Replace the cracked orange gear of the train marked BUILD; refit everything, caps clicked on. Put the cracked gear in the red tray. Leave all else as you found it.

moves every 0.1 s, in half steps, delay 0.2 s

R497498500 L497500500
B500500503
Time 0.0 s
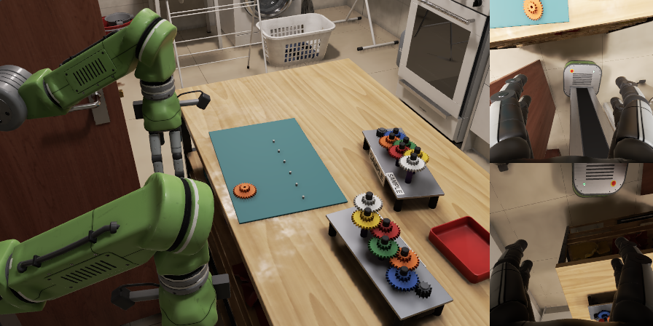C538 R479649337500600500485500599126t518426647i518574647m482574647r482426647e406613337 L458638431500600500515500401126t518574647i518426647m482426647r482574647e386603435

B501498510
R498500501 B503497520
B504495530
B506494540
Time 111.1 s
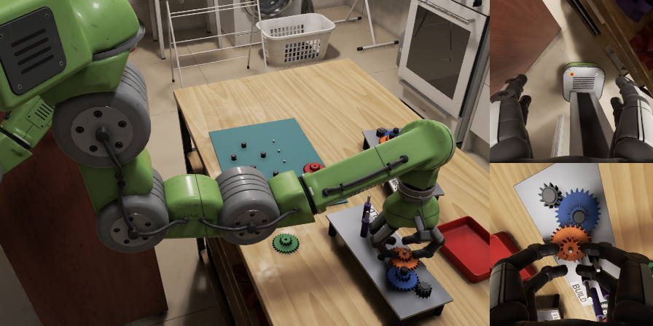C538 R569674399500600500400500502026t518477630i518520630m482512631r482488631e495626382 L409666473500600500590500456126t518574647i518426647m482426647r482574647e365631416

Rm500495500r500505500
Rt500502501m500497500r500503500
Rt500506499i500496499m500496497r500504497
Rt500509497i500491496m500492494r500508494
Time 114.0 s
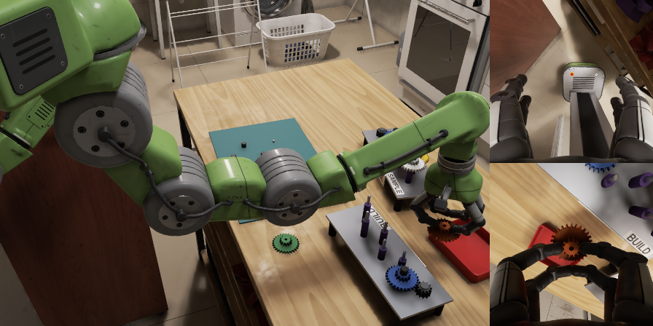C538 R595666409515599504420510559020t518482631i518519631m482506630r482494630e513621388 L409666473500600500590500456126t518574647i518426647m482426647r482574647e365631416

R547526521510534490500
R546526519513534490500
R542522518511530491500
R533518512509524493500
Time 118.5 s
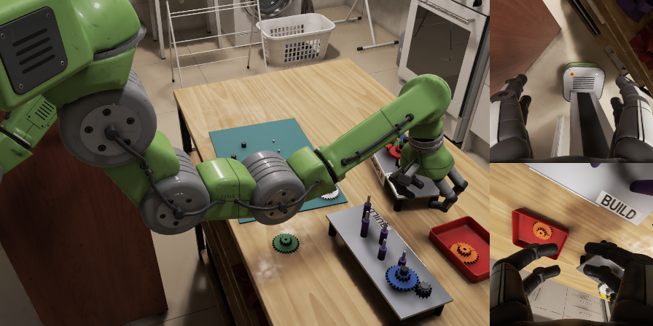C538 R583661428522597506425513565034t518475630i518525630m482525630r482476630e502626395 L409666473500600500590500456126t518574647i518426647m482426647r482574647e365631416

R393486549491466507500
R392498550491466507500
R393512549492466509500
R395520548493466508500
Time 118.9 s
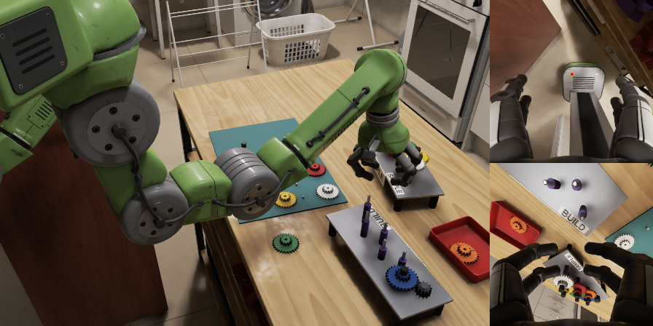C538 R562656437517598505412514545034t518475630i518525630m482525630r482475630e490627397 L409666473500600500590500456126t518574647i518426647m482426647r482574647e365631416

R397530547493466508500
R399536547493466508500
R399538547493466508500
R398538545495466507500
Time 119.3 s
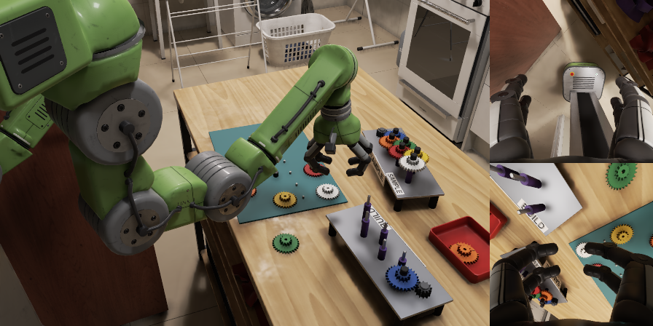C538 R541661447512599503403511522034t518475630i518525630m482525630r482475630e480630398 L409666473500600500590500456126t518574647i518426647m482426647r482574647e365631416

R398538545496468508500
R400538544496468508500
R401536546498468507500
R402538545498466507500
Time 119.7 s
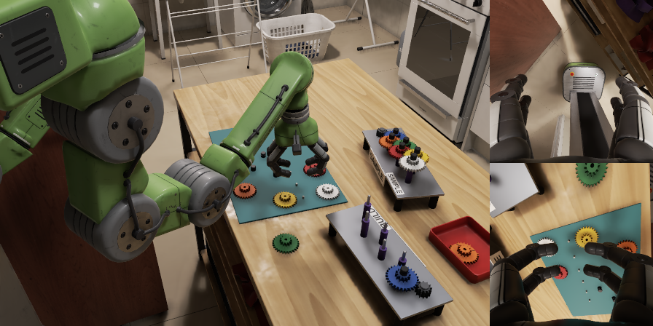C538 R520669457507600501400507498034t518475630i518525630m482525630r482475630e471633398 L409666473500600500590500456126t518574647i518426647m482426647r482574647e365631416

R404538543498468507500
R412536540498470507500
R431530532499478506500
R451522521501484504500
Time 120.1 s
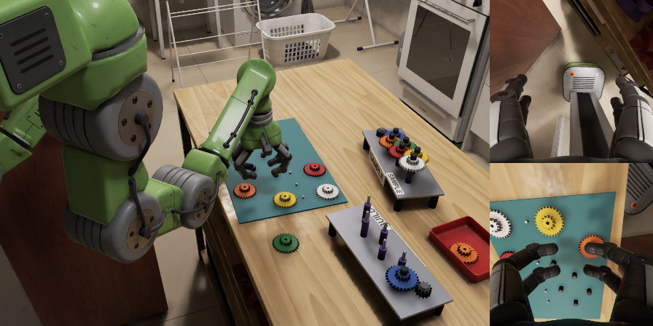C538 R500677467503600500403503474034t518475630i518525630m482525630r482475630e466636400 L409666473500600500590500456126t518574647i518426647m482426647r482574647e365631416

R475510510
R491502502
hold
hold
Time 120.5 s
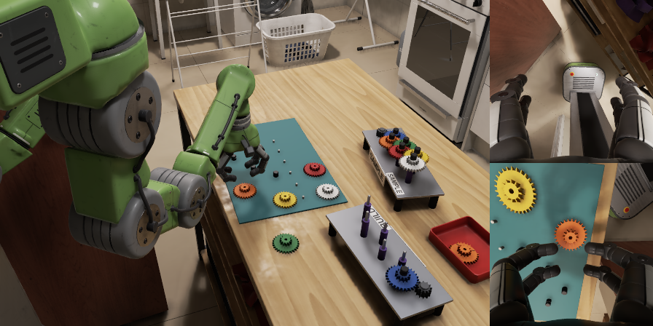C538 R491681471501600500406501465034t518475630i518525630m482525630r482475630e464638401 L409666473500600500590500456126t518574647i518426647m482426647r482574647e365631416

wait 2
R500500497
hold
R500500497
hold
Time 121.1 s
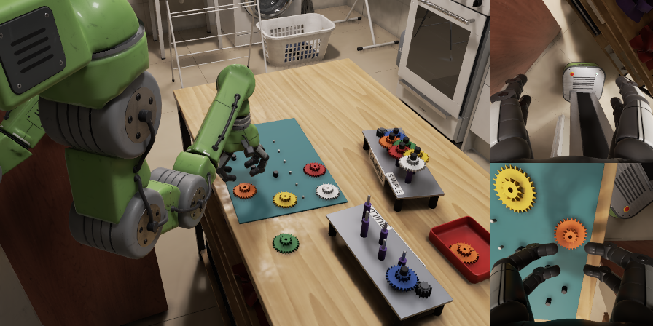C538 R491681471500600500406500465034t518475630i518525630m482525630r482475630e464638401 L409666473500600500590500456126t518574647i518426647m482426647r482574647e365631416

hold
R499508496500488500500
R498520494500478500500
R498528494500478500500
R499528496500484500500
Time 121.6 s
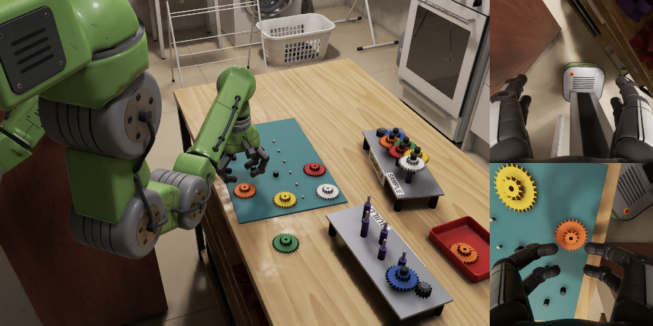C538 R491684470500600500409500458034t518475630i518525630m482525630r482475630e464639400 L409666473500600500590500456126t518574647i518426647m482426647r482574647e365631416

R499528496
R498526497t500503500i500498500m500497500r500502500
R499518498t500505500i500496500m500495500r500505500
R500508500i500496500
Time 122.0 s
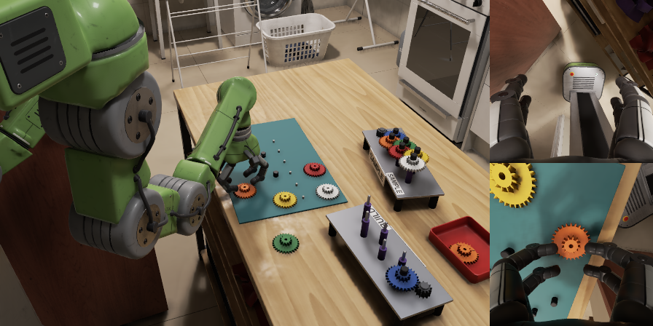C538 R491690470500600499412500452033t518476630i518525630m482525630r482476630e464641399 L409666473500600500590500456126t518574647i518426647m482426647r482574647e365631416

Ri500496500m500495500r500505500
Rt500502501i500496501m500495500r500505500
Ri500496501m500495500r500505500
Rt500497501i500501501m500495500r500505500
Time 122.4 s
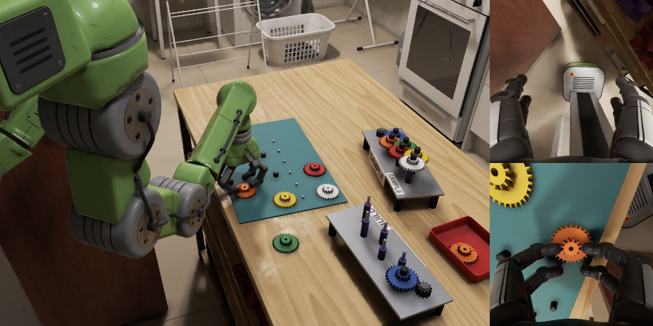C538 R491691470500600500412500452024t518480630i518521630m482519630r482481630e464641399 L409666473500600500590500456126t518574647i518426647m482426647r482574647e365631416

Rm500495500r500505500
Rm500495500r500505500
Rm500495500r500505500
Rm500495500r500505500
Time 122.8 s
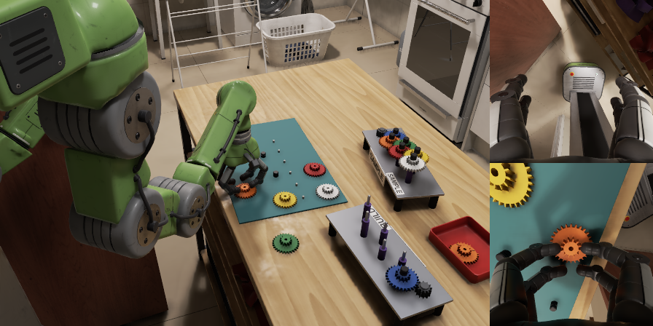C538 R491691470500600500412500452025t518479630i518520630m482513630r482487630e464641399 L409666473500600500590500456126t518574647i518426647m482426647r482574647e365631416

Rm500495500r500505500
Rm500495500r500505500
Rt500501501i500500501m500498500r500502500
Rt500505499i500496498m500497497r500503497
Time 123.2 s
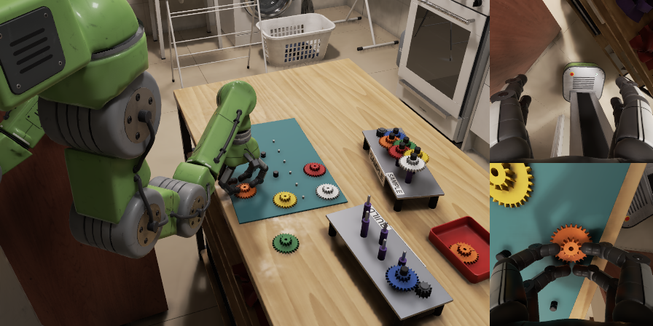C538 R491691470500600500412500452026t518479630i518520630m482507631r482493631e464641399 L409666473500600500590500456126t518574647i518426647m482426647r482574647e365631416

Rt500508497i500491496m500492494r500507494
Rt500510496i500487494m500489492r500510492
Rt500508497i500489495m500490494r500510494
Rt500509497i500487495m500489494r500511494
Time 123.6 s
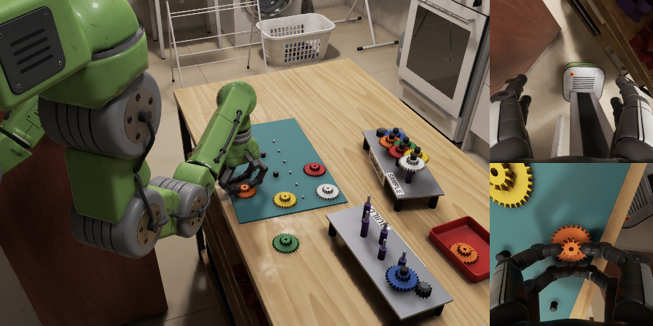C538 R491691470500600500412500452021t518482629i518519629m482506629r482494629e464641399 L409666473500600500590500456126t518574647i518426647m482426647r482574647e365631416

R499498498
R498482497t500508497
R499462496
R507446492
R516444485500502500500
R539446469500508500500
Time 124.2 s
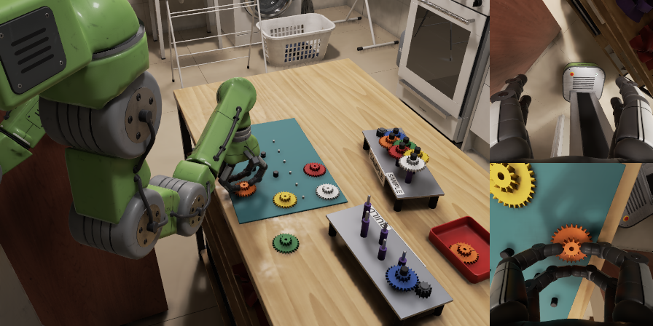C538 R491686470500600500412500452020t518482630i518519630m482506629r482494629e464639399 L409666473500600500590500456126t518574647i518426647m482426647r482574647e365631416

R559452453500514500500
R573456441498518501500
R578460435498520501500
R582460432497520500500
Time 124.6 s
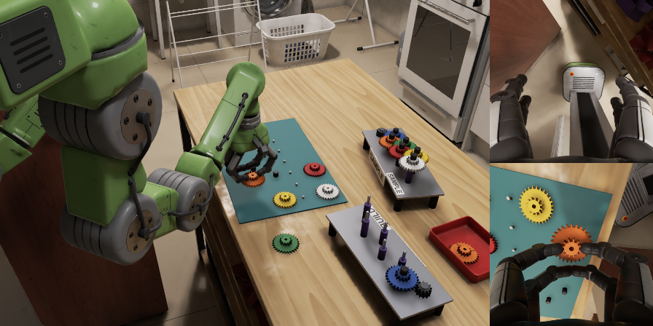C538 R500675463500600501409501458020t518482630i518519630m482506629r482494629e467634396 L409666473500600500590500456126t518574647i518426647m482426647r482574647e365631416

R582460432499520498500
R583458434499520498500
R580460434499520498500
R581460435499518498500
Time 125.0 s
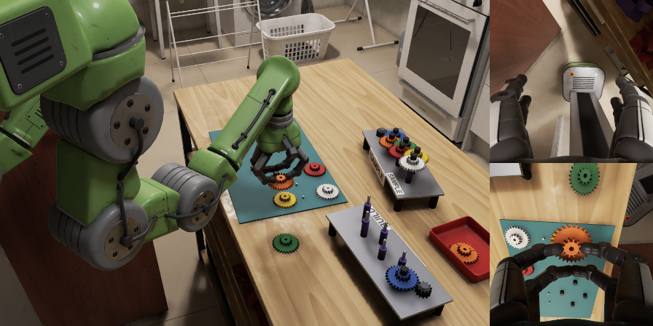C538 R517667449500600501404500471020t518482630i518519630m482506629r482494629e471629393 L409666473500600500590500456126t518574647i518426647m482426647r482574647e365631416

R583460434499518498500
R580464434498520501500
R580468434499520498500
R583476431499520498500
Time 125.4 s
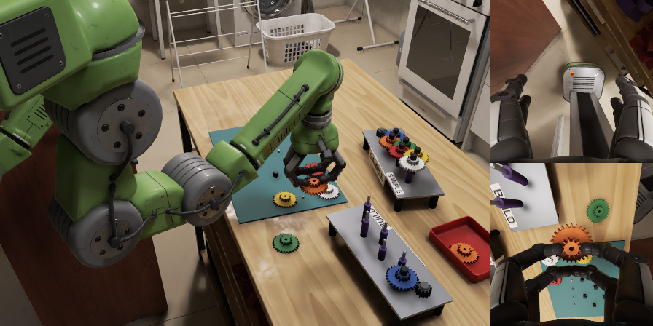C538 R534659436500600501401500485020t518482630i518519630m482506629r482494629e478622391 L409666473500600500590500456126t518574647i518426647m482426647r482574647e365631416

R585486430499520498500
R585496430499520498500
R582506432499520498500
R577522436499518498500
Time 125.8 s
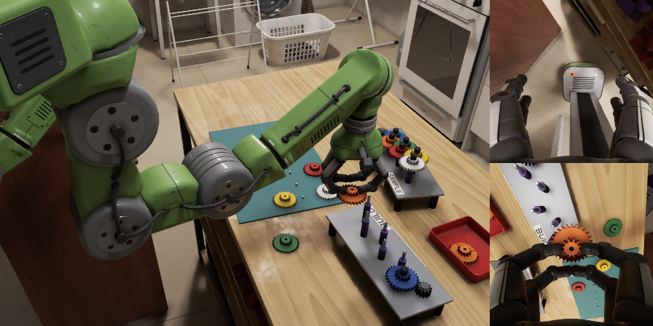C538 R552655422499600500400499499020t518482630i518519630m482506629r482494629e489618389 L409666473500600500590500456126t518574647i518426647m482426647r482574647e365631416

R568536444500516497500
R550538457500512497500
R533528471500510497500
R514514486
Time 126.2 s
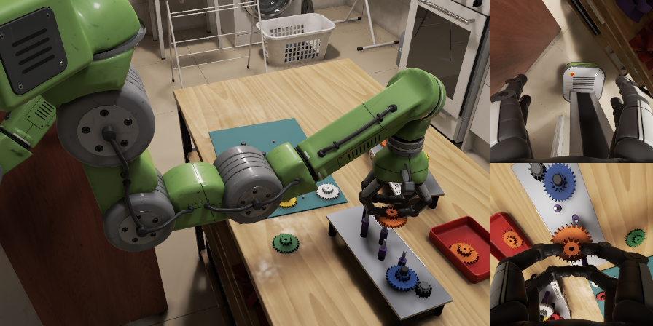C538 R568661409499600500401499511020t518482630i518519630m482506629r482494629e499621386 L409666473500600500590500456126t518574647i518426647m482426647r482574647e365631416

hold
hold
hold
hold
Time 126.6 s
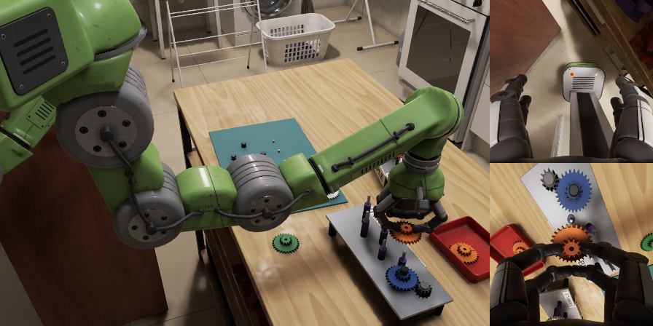C538 R571663406500600500401500515020t518482630i518519630m482506629r482494629e500622386 L409666473500600500590500456126t518574647i518426647m482426647r482574647e365631416

hold
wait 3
R496498498
R495500494
R497502490500502500500
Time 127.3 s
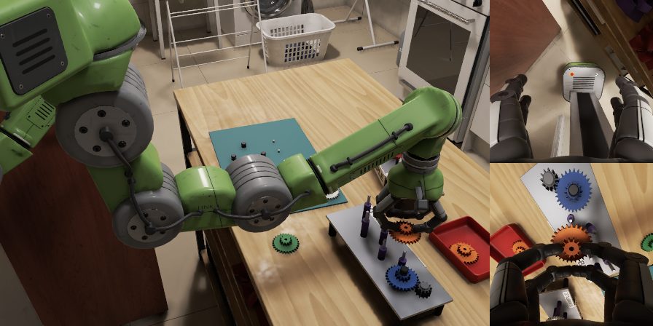C538 R571664407500600500401500515020t518482630i518519630m482506629r482494629e500623386 L409666473500600500590500456126t518574647i518426647m482426647r482574647e365631416

R496502488
R496502488500502500500
R496502488
R497502490500502500500
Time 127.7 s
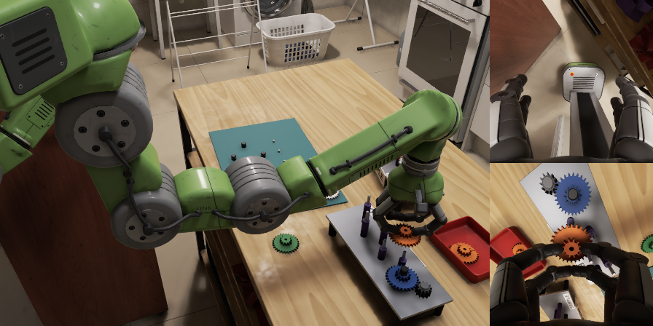C538 R571664405500600500401500516020t518482630i518519630m482506629r482494629e499623385 L409666473500600500590500456126t518574647i518426647m482426647r482574647e365631416

R497502490
R496502488500502500500
R496502488
R496500488500502500500
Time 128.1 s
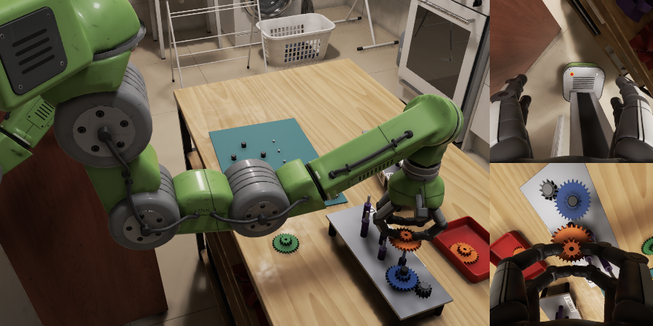C538 R571665403500600500401500517020t518482630i518519630m482506629r482494629e499624384 L409666473500600500590500456126t518574647i518426647m482426647r482574647e365631416

R496502488
R497504490499502498500
R498504491
R497506492
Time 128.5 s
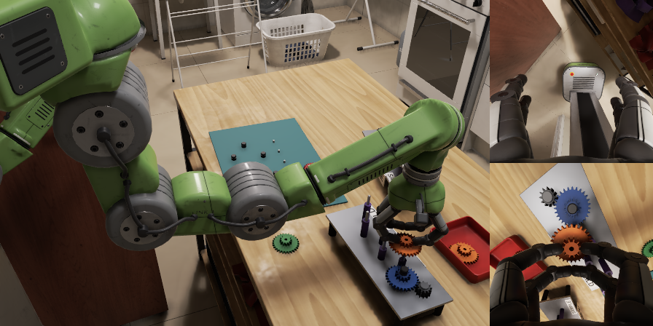C538 R570666400500600500402500518020t518482630i518519630m482506629r482494629e498625383 L409666473500600500590500456126t518574647i518426647m482426647r482574647e365631416

R496508495
R496510498
R499508498
R497510500
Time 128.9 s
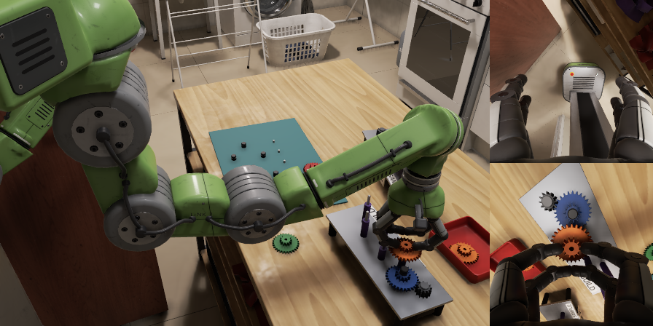C538 R570668399500600500402500518020t518482630i518519630m482506629r482494629e498626383 L409666473500600500590500456126t518574647i518426647m482426647r482574647e365631416

R497510500
R497508500
R497508500
R497508500
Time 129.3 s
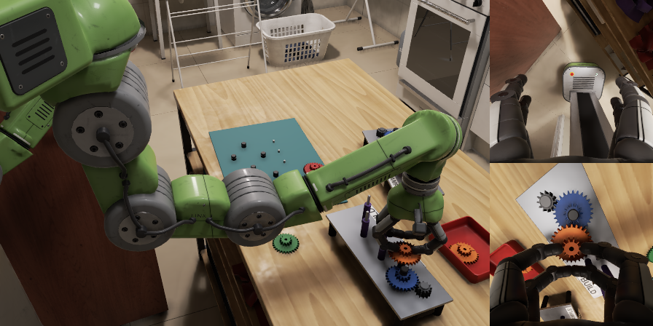C538 R570670399500600500402500518020t518482630i518519630m482506629r482494629e498627383 L409666473500600500590500456126t518574647i518426647m482426647r482574647e365631416

R497510500
R497510500
R497510500
R497506500
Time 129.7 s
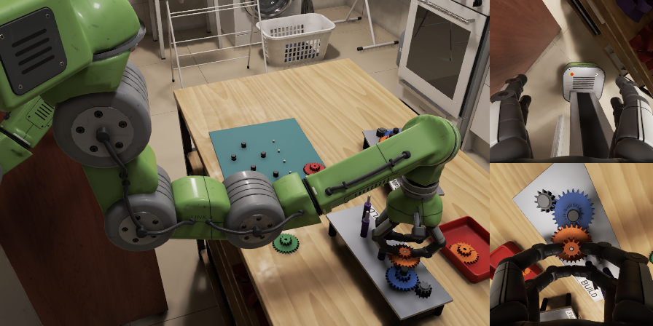C538 R570673399500600500402500518020t518482630i518519630m482506629r482494629e497629382 L409666473500600500590500456126t518574647i518426647m482426647r482574647e365631416

R497502500
hold
hold
Rt500504498i500493497m500494497r500506497
Rt500500501i500499500m500499500r500501500
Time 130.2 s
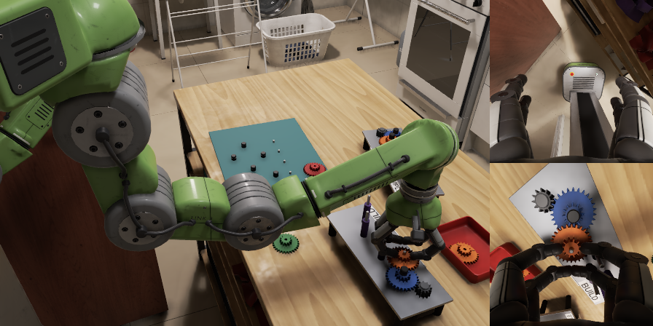C538 R570674399500600499402500518023t518481630i518520630m482507630r482493630e497629383 L409666473500600500590500456126t518574647i518426647m482426647r482574647e365631416

Rt500499500i500501500m500501500r500499500
Rt500498500i500502500m500502500r500498500
Rt500497500i500502500m500502500r500498500
Rt500497500i500503500m500503499r500497499
Rt500495501i500506501m500509500r500491500
Ri500506501m500511500r500489500
Ri500506501m500509501r500491501
Ri500505501
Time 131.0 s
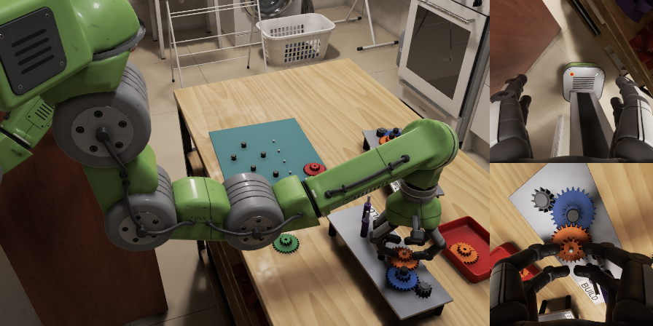C538 R570674399500600499402500518030t518477630i518524630m482514630r482486630e497629383 L409666473500600500590500456126t518574647i518426647m482426647r482574647e365631416

Rt500494501i500509501m500507501r500493501
Rt500493501i500510501m500507500r500493500
Rt500493501i500510501m500506500r500494500
Rt500495501i500508501m500503500r500497500
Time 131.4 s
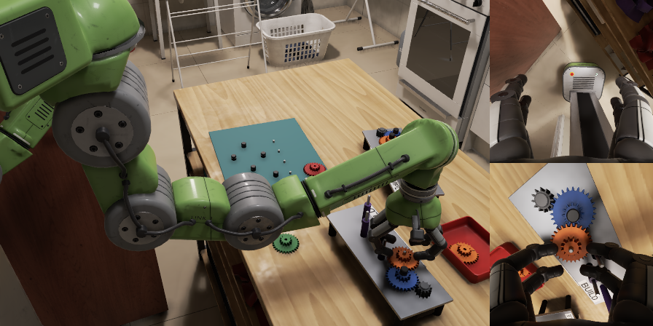C538 R570674399500600499402500518041t518473630i518530630m482522631r482478630e497629383 L409666473500600500590500456126t518574647i518426647m482426647r482574647e365631416

R499490498
R499468498t500500501i500494500
R496446501t500503500i500491500
R492432503i500491500
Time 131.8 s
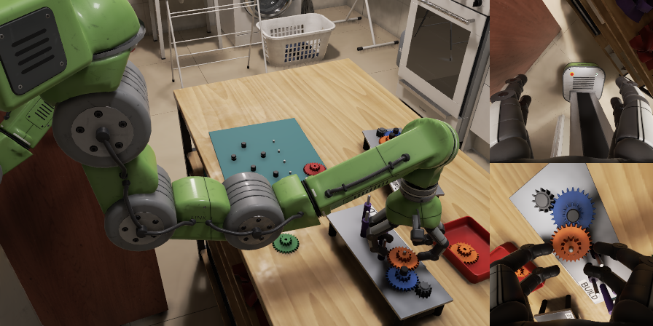C538 R570671399500600500402500518052t518468631i518537631m482525630r482475630e497628383 L409666473500600500590500456126t518574647i518426647m482426647r482574647e365631416

R482434522501494502500t500503499i500495500m500499500r500501500
R463446550501486502500t500504499i500495500
R446464574500478500500t500502499i500497499m500496499r500504499
R436478587500474500500t500501500i500498500m500499500r500501500
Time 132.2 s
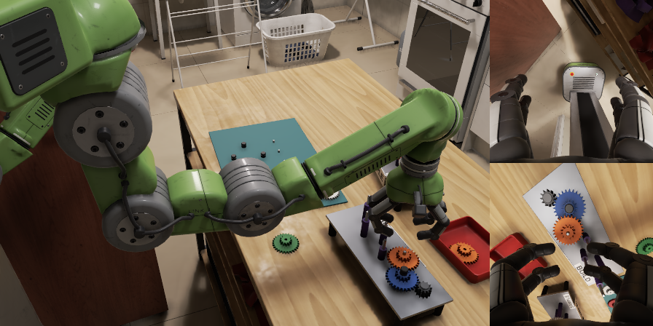C538 R567659404500600500401500514038t518473630i518527631m482525630r482475630e496621384 L409666472500600500590500456126t518574647i518426647m482426647r482574647e365631416

R434488594500474500500i500499500m500499500r500501500
R434496594500474500500t500503500i500495499m500496499r500504499
R433500592501474502500t500502500i500498500m500499500r500501500
R433506592500474503500i500498500m500498500r500502500
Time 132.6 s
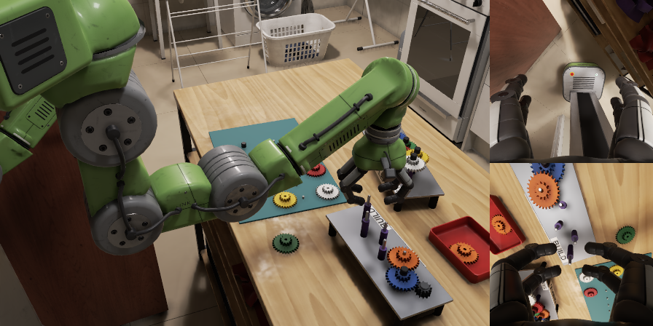C538 R554656423501600500400501495034t518474630i518525630m482522630r482477630e489620390 L409666473500600500590500456126t518574647i518426647m482426647r482574647e365631416

R433510592501474502500t500504499i500495499m500495499r500505499
R433518592501474502500t500501500i500499500m500500501r500500501
R434524591501474502500t500503499i500496499m500496499r500503499
R436524590501474502500t500501501i500500501m500502501r500498501
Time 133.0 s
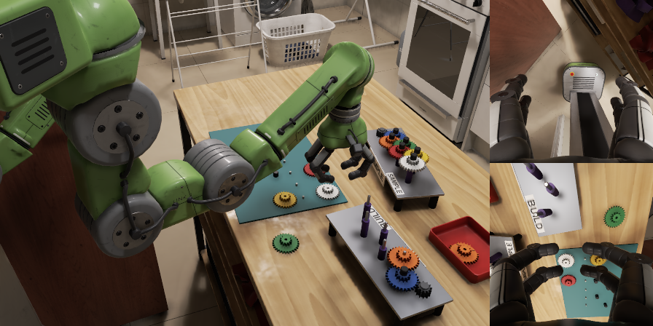C538 R540659443500600499403500477026t518478630i518520630m482519630r482481629e483621397 L409666473500600500590500456126t518574647i518426647m482426647r482574647e365631416

R436526590503474500500t500501500i500498500m500498500r500502500
R434526591502474499500t500504499i500495498m500495498r500506498
R434526591502474499500t500501500i500499500m500499500r500501500
R436524590503474500500t500501501m500502501r500498501
